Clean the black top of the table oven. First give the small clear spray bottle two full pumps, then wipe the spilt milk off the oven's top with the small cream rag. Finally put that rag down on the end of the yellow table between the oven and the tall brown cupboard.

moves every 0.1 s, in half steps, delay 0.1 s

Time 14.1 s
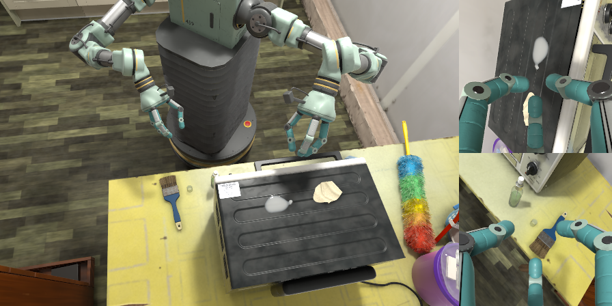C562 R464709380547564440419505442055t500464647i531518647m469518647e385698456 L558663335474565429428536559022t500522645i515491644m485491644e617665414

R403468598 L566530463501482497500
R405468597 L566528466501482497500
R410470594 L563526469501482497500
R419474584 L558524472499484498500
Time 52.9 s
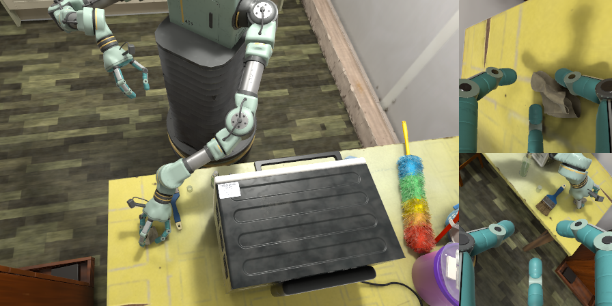C562 R435701409548564440419505441055t500464647i531518647m469518647e363693489 L448759301467564431434536565051t500534646i529484647m471483646e523700380

L494450515
L492432518
L490414524
L490406526
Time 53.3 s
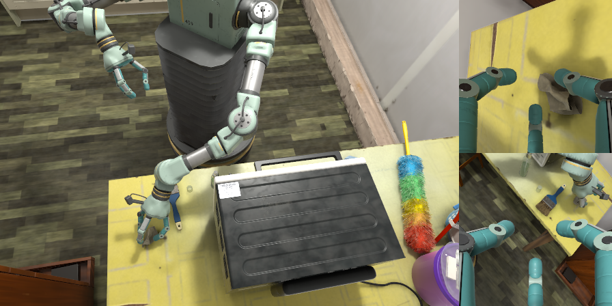C562 R435701409548564440419505441055t500464647i531518647m469518647e363693489 L447753302467564430434537565051t500533646i529483647m471483646e525696379

L489408525
L489418522
L494446515
hold
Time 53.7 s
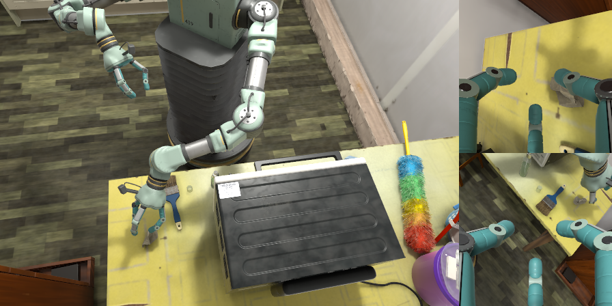C562 R435701409548564440419505441055t500464647i531518647m469518647e363693489 L445739306467564430434537565051t500533646i529483647m471483646e528687376

L502490503
hold
hold
hold
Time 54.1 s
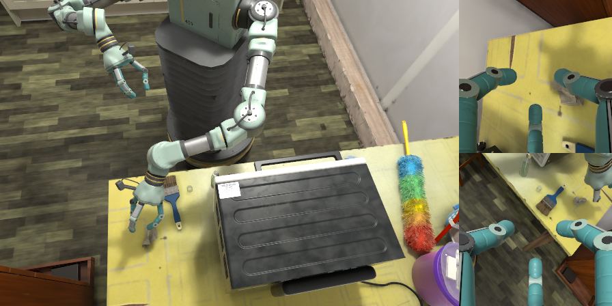C562 R435701409548564440419505441055t500464647i531518647m469518647e363693489 L445735307467564431434537565051t500533646i529483647m471483646e528685375

hold
hold
hold
hold
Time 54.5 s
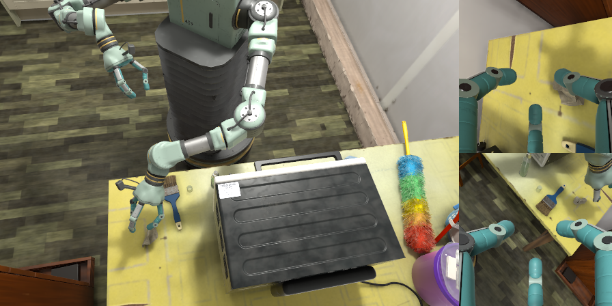C562 R435701409548564440419505441055t500464647i531518647m469518647e363693489 L445735307467564431434537565051t500533646i529483647m471483646e528685375

hold
hold
hold
hold
